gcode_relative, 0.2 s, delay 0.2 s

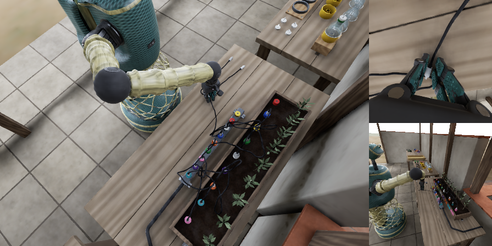R 623 -44 26, 0 0 -100, -54 -84 0, 19. Camera 931 -605 1100, -28 30 -91, 81 59 -5

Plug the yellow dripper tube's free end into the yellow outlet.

G91 G1 X0.3 Y-0.2 Z-1.0
